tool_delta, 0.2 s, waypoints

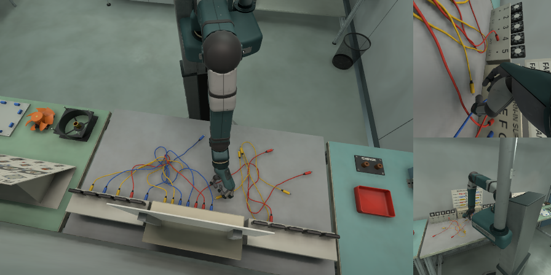R 34 904 191, -43 83 -36, 67 3 -74, 16, tips 17 25 106, 17 69 108, 6 43 75. Base. Camera 943, -1 90 44, 100 1 0

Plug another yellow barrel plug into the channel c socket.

R501505507500500500499t500501500i500500500m500500500 B500500500
